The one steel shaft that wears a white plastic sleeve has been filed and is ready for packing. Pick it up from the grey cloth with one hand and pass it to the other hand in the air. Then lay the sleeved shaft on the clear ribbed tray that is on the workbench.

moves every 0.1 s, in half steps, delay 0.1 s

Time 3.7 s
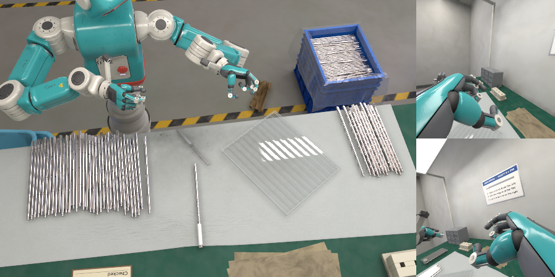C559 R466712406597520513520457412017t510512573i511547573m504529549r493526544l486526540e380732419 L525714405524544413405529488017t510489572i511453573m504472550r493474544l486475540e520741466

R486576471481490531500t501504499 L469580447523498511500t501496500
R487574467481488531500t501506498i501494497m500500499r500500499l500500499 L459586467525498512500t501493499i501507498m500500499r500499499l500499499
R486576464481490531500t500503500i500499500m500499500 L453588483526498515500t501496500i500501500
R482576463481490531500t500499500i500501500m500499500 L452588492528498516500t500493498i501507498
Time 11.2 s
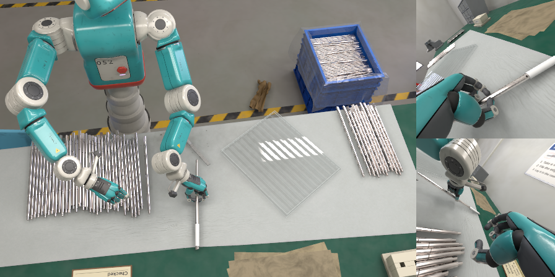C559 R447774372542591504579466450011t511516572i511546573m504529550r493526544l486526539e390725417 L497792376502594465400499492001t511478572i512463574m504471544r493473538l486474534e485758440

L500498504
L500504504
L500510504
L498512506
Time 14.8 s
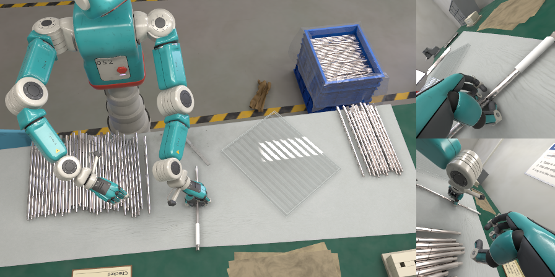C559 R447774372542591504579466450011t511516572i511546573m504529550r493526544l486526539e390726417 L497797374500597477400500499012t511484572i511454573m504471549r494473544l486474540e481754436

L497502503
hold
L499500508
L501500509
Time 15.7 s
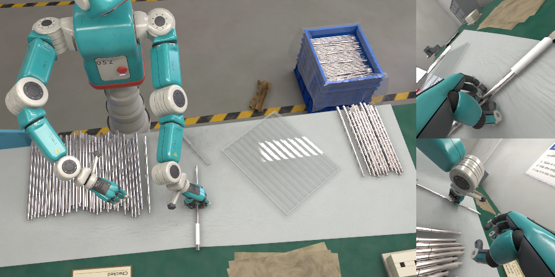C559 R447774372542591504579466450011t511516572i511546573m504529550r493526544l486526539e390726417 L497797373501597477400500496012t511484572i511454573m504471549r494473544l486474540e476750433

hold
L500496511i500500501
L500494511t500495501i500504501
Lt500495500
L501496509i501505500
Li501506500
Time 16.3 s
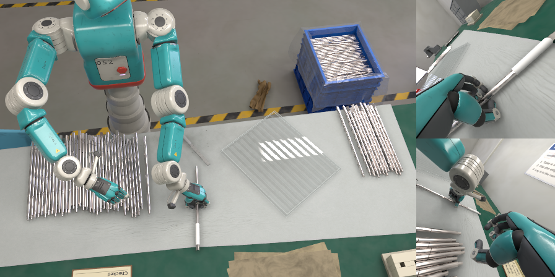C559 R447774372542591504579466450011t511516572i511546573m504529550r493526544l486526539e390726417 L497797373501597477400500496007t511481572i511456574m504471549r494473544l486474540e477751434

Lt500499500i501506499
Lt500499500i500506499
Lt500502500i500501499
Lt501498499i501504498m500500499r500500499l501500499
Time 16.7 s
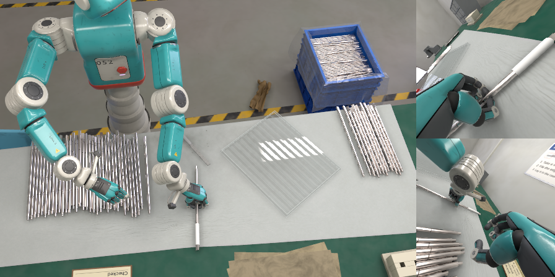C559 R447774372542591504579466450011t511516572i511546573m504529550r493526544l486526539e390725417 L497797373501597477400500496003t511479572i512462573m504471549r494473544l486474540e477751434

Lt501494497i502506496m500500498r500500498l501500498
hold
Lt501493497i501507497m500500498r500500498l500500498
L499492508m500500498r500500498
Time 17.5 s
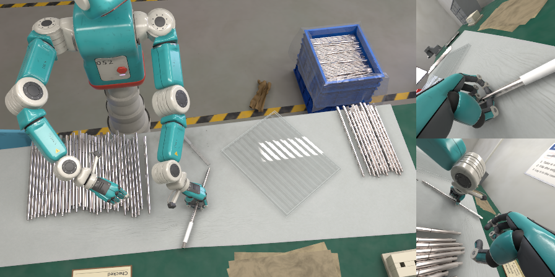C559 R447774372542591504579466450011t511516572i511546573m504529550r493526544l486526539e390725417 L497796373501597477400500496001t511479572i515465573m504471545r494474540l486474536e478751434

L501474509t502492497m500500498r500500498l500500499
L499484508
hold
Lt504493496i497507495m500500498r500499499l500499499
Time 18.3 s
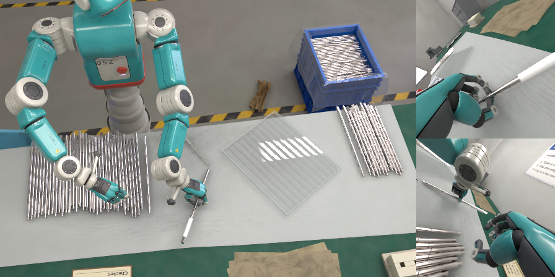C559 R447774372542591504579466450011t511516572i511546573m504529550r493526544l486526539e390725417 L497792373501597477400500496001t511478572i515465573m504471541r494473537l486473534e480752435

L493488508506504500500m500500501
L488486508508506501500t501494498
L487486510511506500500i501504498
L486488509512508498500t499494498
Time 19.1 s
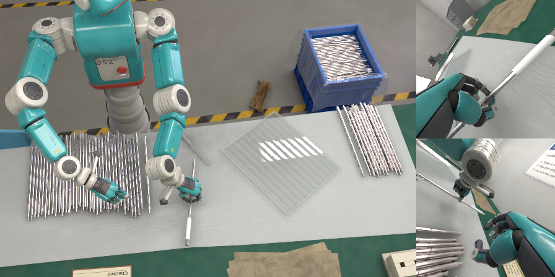C559 R447774372542591504579466450011t511516572i511546573m504529550r493526544l486526539e390725417 L493789375500600490400500505001t513478573i513464574m504471542r493472537l486473534e478750433

L483494510508506501500
L487494512504504500500
L491494512
L494496510
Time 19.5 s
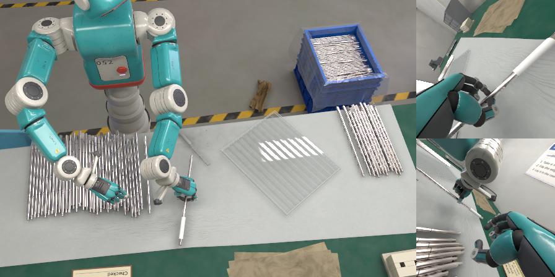C559 R447774372542591504579466450011t511516572i511546573m504529550r493526544l486526539e390725417 L489788376500600497400500509001t513478573i513464574m504471543r493472538l485473535e476749433

hold
hold
L500496506
hold
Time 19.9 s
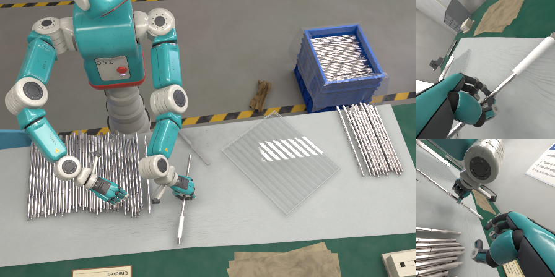C559 R447774372542591504579466450011t511516572i511546573m504529550r493526544l486526539e390725417 L489788376500600497400500509001t513478573i513464574m504471543r493472538l485473535e476750433

hold
L496496511
L491494518
L483494528496498500500
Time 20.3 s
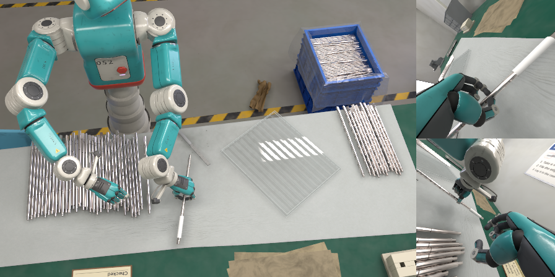C559 R447774372542591504579466450011t511516572i511546573m504529550r493526544l486526539e390725417 L488788376500600497400500509001t513478573i513464574m504471543r493472538l485473535e477750433

L477494536493496501500
L472494549491494501500
L470496559489494500500
L469498557488496502500e500546537
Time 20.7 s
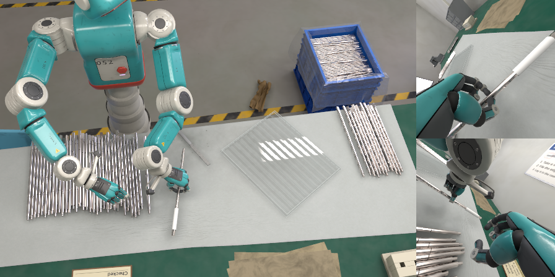C559 R447774372542591504579466450011t511516572i511546573m504529550r493526544l486526539e390725417 L484787383499600492400500507001t513478573i513464574m504471543r493472538l485473535e480758438

L471500551488496502500e453560544
L477506553491496501500e426564550
L481512559496494499500e436550552
L482516555e458534546
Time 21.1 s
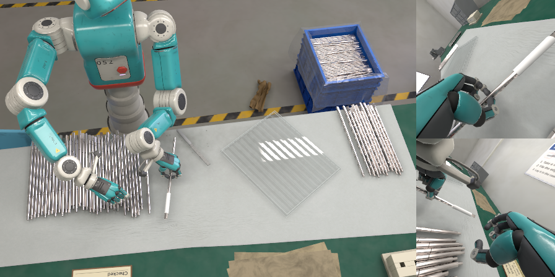C559 R447774372542591504579466450011t511516572i511546573m504529550r493526544l486526539e390726417 L477788395499599484400499503001t513478573i513464574m504471543r493472538l485473535e471773452

L484520545t500495498i501506496
L489524534
L493524523
L495520513e507504509
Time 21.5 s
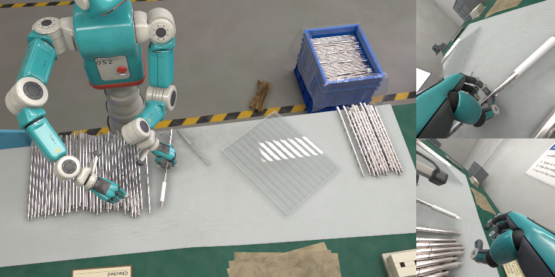C559 R447774372542591504579466450011t511516572i511546573m504529550r493526544l486526539e390726417 L474792403500599484400500502001t512478573i514464573m504471543r493472538l485473535e468777458

L498512506
L501508503t500497499i499503498
Lt500499500i500501500
Lt500502500i500498500
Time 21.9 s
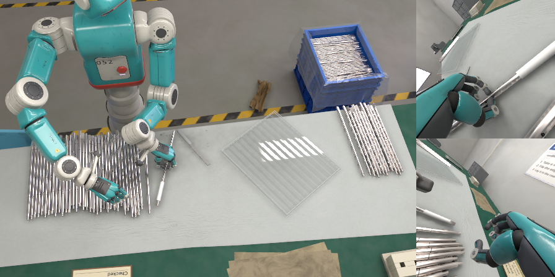C559 R447774372542591504579466450011t511516572i511546573m504529550r493526544l486526539e390726417 L474796405500599484400500502001t512479573i514464573m504471543r493472538l485473535e469778460

L499498502t500504500i500496500
Lt499509500i500490500m500500501r500500501l500500501
Lt500505500i499491500m500500503r500501503l501501502
Lt499502499i498494500m500500504l500501502
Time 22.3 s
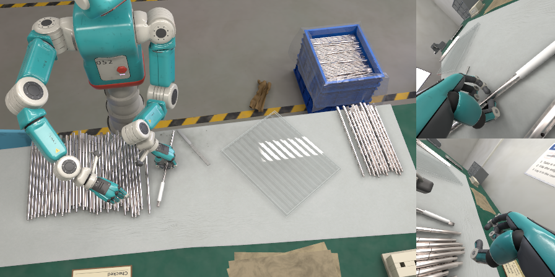C559 R447774372542591504579466450011t511516572i511546573m504529550r493526544l486526539e390726417 L474796405500599484400500502007t512482573i514460573m504471543r493472538l485473535e469778460

Lm500500504r500500502l500500501
Lm500500503r500500501l500501502
Lt500499500i499500500r500500501l501501502
Lm500500501r500500501
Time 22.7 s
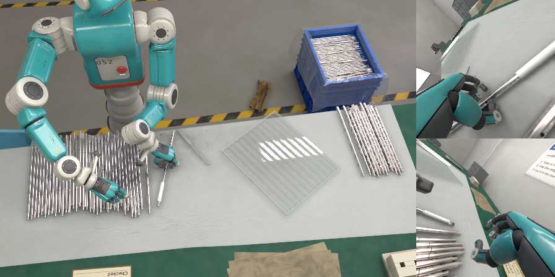C559 R447774372542591504579466450011t511516572i511546573m504529550r493526544l486526539e390726417 L474796405500599484400500502012t511484572i512454573m504471548r493473542l486474538e469778460

Lr500500501
Lr500500501
hold
Lr500500501
L500500500
L501500498
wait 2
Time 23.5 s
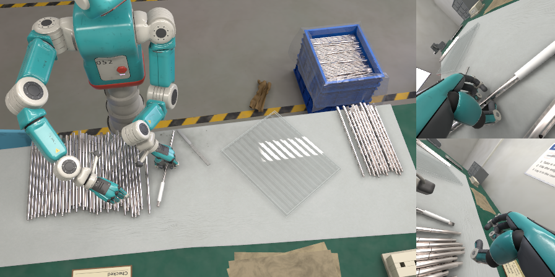C559 R447774372542591504579466450011t511516572i511546573m504529550r493526544l486526539e390726417 L474796404500599484400500502011t511484572i511454573m504471549r493473543l486475539e469778460

L503486503
R500498504 L506470502e496496490
R501498507 L517448505498504499500e482496491
R504498510499498502500 L529434509495508496500e481496494
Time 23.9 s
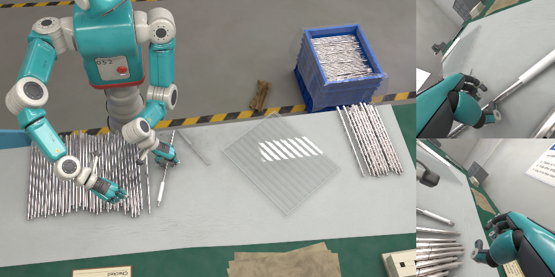C559 R447774372542591504579466450011t511516572i511546573m504529550r493526544l486526539e390726417 L475792404500599484400500503011t511484572i511454573m504471549r493473543l486475539e469777459

R509498514499494504500 L537438515488514491500
R515500521497492507500 L543450515483522484500
R521500528496490509500 L548458515480526481500
R525500534496488509500 L552464516479528483500
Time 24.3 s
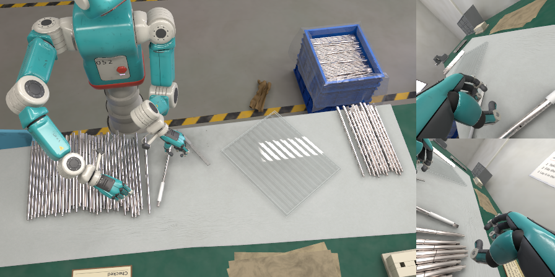C559 R450774375538592505583468454011t511516572i511546573m504529550r493526544l486526539e391724417 L483780406505596474402509515011t511484572i511454573m504471549r493473543l486475539e470778461

R531500540496486511500 L554470517481526484500
R535502546494484515500e523488501 L554472517481526482500
R539504552493482517500e530490501 L555474518480526481500
R542506556493480517500e540488503 L558476517479526483500
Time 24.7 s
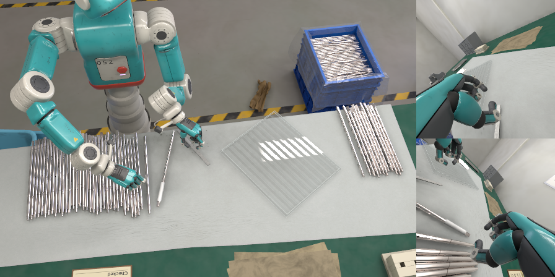C559 R457775383529596505590475465011t511516572i511546573m504529550r493526544l486526539e395721417 L495773409510590459408525532011t511484572i511454573m504471549r493473543l486475539e480780469

R544508558493478519500e545488505 L558480517481526484500
R545510559494476519500 L557482518481526484500
R544516556494476519500 L552484516481524484500
R543522554493478519500 L544488513484520485500
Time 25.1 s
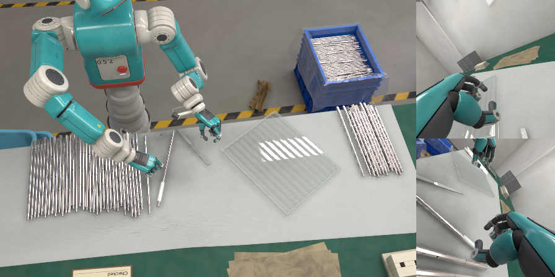C559 R466778395514599504597487481011t511516572i511546573m504529550r493526544l486526539e404717418 L508769412511582444420541544011t511484572i511454573m504471549r493473543l486475539e491778483

R535526546493480517500e551512514 L530490510489514489500e528482537
R525530536494484515500e539520511 L519492507491510494500
R513526522496488509500e526524506
R504518512498492506500e518520503
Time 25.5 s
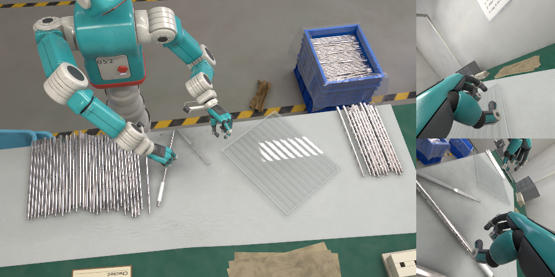C559 R473784403502600500600498495011t511516572i511546573m504529550r493526544l486526539e415718421 L514767413510577436427549548011t511484572i511454573m504471549r493473543l486475539e497774492

R499508504e504514500
Re501510498
R497500503500500500500
hold
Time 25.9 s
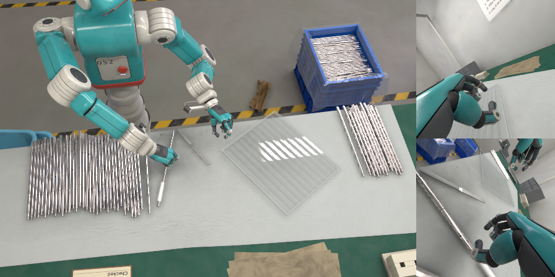C559 R474786404500600500600500498011t511516572i511546573m504529550r493526544l486526539e416721422 L514767413510576436427549548011t511484572i511454573m504471549r493473543l486475539e497774493

hold
hold
R497498501
R496498500 L497500503
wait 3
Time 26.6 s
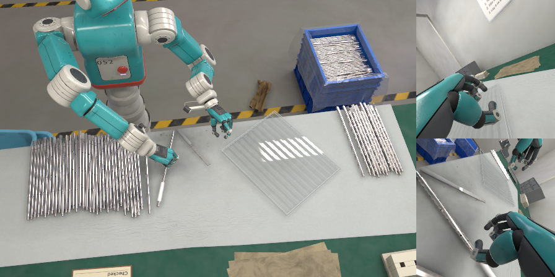C559 R474786404500600500600500498011t511516572i511546573m504529550r493526544l486526539e416721422 L514767413510577436427549548011t511484572i511454573m504471549r493473543l486475539e497774493

Li499499501
Lt500504505i499494506
Lt500513509i499486509
Lt500519509i499481507
Lt500519504i500484502
Lt499512500i500491499
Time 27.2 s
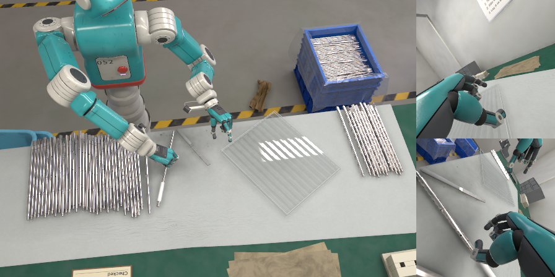C559 R474786404500600500600500498011t511516572i511546573m504529550r493526544l486526539e416721422 L514767413510576436427549548035t511499582i509437583m504471549r493473543l486475539e497774493

Lt499506499
hold
hold
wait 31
R497506503500504500500
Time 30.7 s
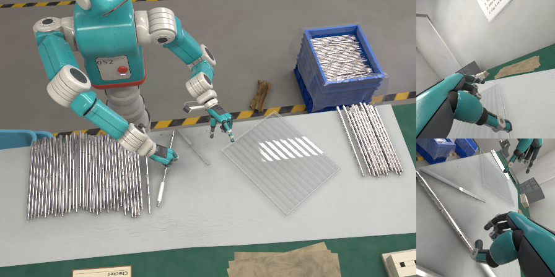C559 R474786404500600500600500498011t511516572i511546573m504529550r493526544l486526539e416721422 L514767413510576436427549548047t510507581i510431581m504471549r493473543l486475539e497774493

R496516505500508500500
R496526505500512500500
R496534505500514500500
R496534505500512500500
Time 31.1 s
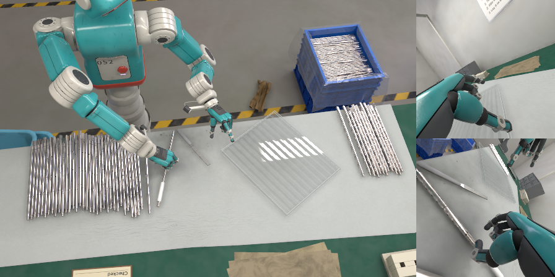C559 R473790404500600500600500491011t511516572i511546573m504529550r493526544l486526539e417722422 L514767413510577436427549548047t510507581i510431581m504471549r493473543l486475539e497774493

R499528504498508499500e503530499
R499520504
R497512501
hold
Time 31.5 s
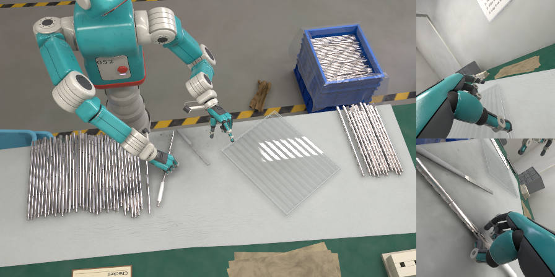C559 R473796404500600500599500486011t511516572i511546573m504529550r493526544l486526539e418727422 L514767413510577436427549548047t510507581i510431581m504471549r493473543l486475539e497774493

hold
hold
R497498503
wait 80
R499500504
R499502504503500499500
R497502503
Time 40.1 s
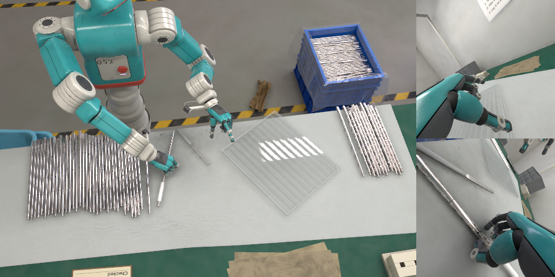C559 R473796404500600500599500486011t511516572i511546573m504529550r493526544l486526539e418728422 L514767413510576436427549548047t510507581i510431581m504471549r493473543l486475539e497774493

R497502503
R497504503
Re494514498
R497502501
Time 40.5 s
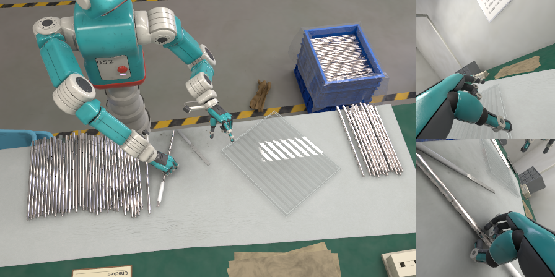C559 R473797404500600501599500486011t511516572i511546573m504529550r493526544l486526539e418729422 L514767413510576436427549548047t510507581i510431581m504471549r493473543l486475539e497774493

R497504501
R497498503
Rt500499500
Rt500499500
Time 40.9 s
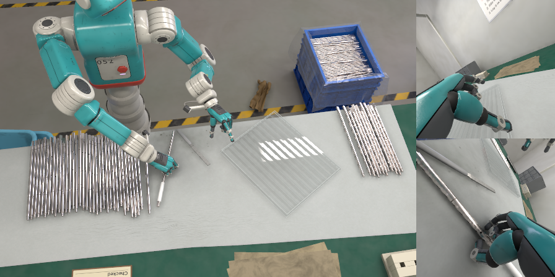C559 R473798404500600501599500486011t511517572i511546573m504529550r493526544l486526539e417730421 L514767414510576436427549548047t510507581i510431581m504471549r493473543l486475539e497774493

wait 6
R499498502
R499496502t500505500i500495500
hold
hold
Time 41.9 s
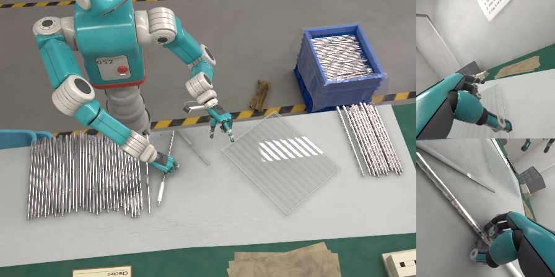C559 R473798404500600501599500486010t511517572i511545573m504529550r493526544l486526539e417730421 L514767413510577436427549548047t510507581i510431581m504471549r493473543l486475539e497774493

Ri500495500
Rt500501500
Rt500502500i500495500
Rt500503500i500495500
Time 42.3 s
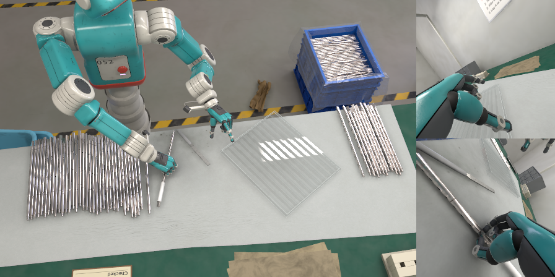C559 R473797404500600501599500486003t511521572i512539573m504529550r493526544l486526539e417730421 L514767413510576436427549548047t510507581i510431581m504471549r493473543l486475539e497774493

Rt500499500i500499500
Rt501504498i501495497m500500499r500500499
Rt501507497i501493496m500500498r500500498l500500498
R497498503
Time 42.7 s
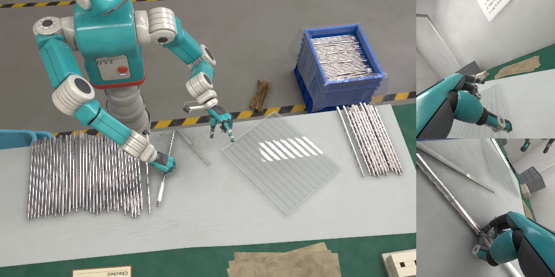C559 R473797404500600501599500486002t511521572i512537573m504529549r493526544l486526539e417730421 L514767413510577436427549548047t510507581i510431581m504471549r493473543l486475539e497774493

R497494503i501494497m500500498r500500498
R497490503m500500498r500500498l500500498
R497484503m500500498
R499478504m500500498r500500498
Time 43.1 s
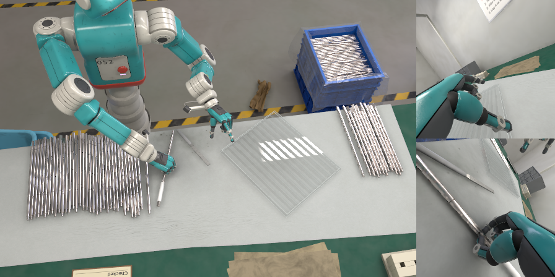C559 R473797404500600501599500486001t511522572i512536573m504529547r493526541l486526537e417729421 L514767413510576436427549548047t510507581i510431581m504471549r493473543l486475539e497774493

R499476504e493492497
R499478504m500500498r500500498l500500499
R497484501
hold
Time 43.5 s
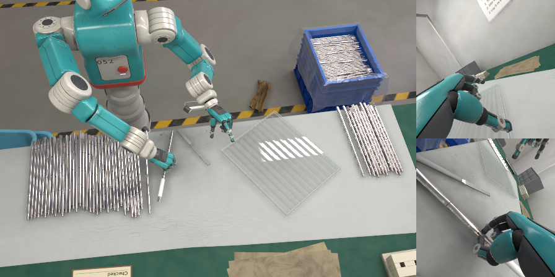C559 R473793404500600501599500486001t511522572i512536573m504529545r493526539l486526536e416726421 L514767413510576436427549548047t510507581i510431581m504471549r493473543l486475539e497774493

hold
Rm500501499r500501500l500501499
hold
hold
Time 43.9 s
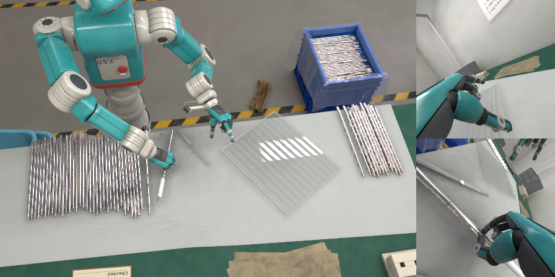C559 R473792404500600501599500486001t511522572i512536573m504529543r494526538l486526535e416725421 L514767413510577436427549548047t510507581i510431581m504471549r493473543l486475539e497774493

hold
hold
hold
hold
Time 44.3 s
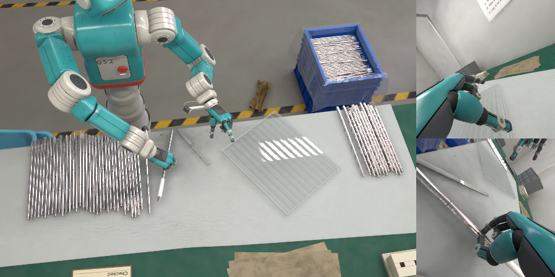C559 R473792404500600501599500486001t511522572i512536573m504530543r494527538l485527534e416725421 L514767413510577436427549548047t510507581i510431581m504471549r493473543l486475539e497774493

hold
hold
hold
hold
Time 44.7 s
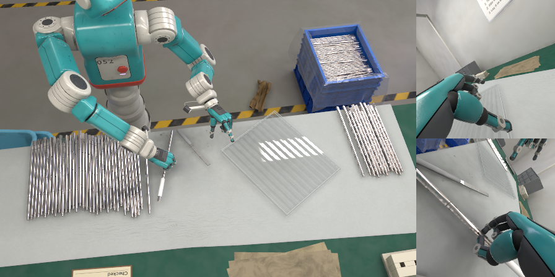C559 R473792404500600501599500486001t511522572i512536573m504530543r494527538l485527534e416725421 L514767413510577436427549548047t510507581i510431581m504471549r493473543l486475539e497774493

hold
hold
hold
hold
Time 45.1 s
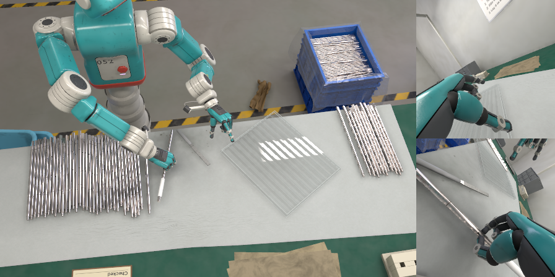C559 R473792404500600501599500486001t511522572i512536573m504530543r494527538l485527534e416725421 L514767413510577436427549548047t510507581i510431581m504471549r493473543l486475539e497774493

hold
hold
hold
hold
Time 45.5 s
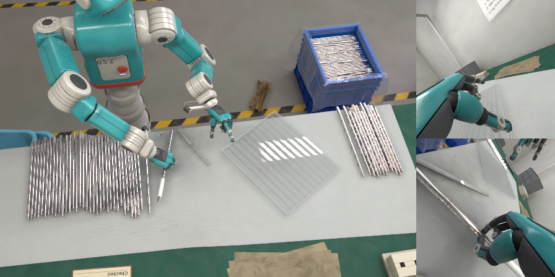C559 R473792404500600501599500486001t511522572i512536573m504530543r494527538l485527534e416725421 L514767413510577436427549548047t510507581i510431581m504471549r493473543l486475539e497774493

hold
hold
hold
hold
hold
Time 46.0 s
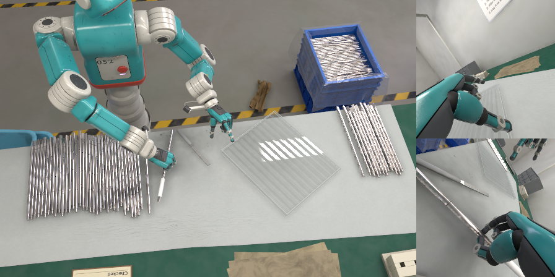C559 R473792404500600501599500486001t511522572i512536573m504530543r494527538l485527534e416725421 L514767413510577436427549548047t510507581i510431581m504471549r493473543l486475539e497774493

hold
hold
hold
hold
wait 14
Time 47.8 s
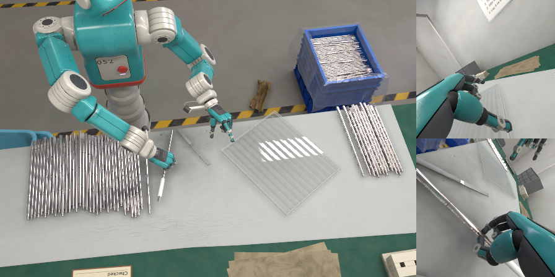C559 R473792404500600501599500486001t511522572i512536573m504530543r494527538l485527534e416725421 L514767413510577436427549548047t510507581i510431581m504471549r493473543l486475539e497774493

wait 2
R497492503 L496498500t500495501i500505501
R497486503 L490498498t500485501i500516501
R496478499500502500500 L483498495i500516501
R494472493501508498500e491490496 L477498493t500488500i500513500
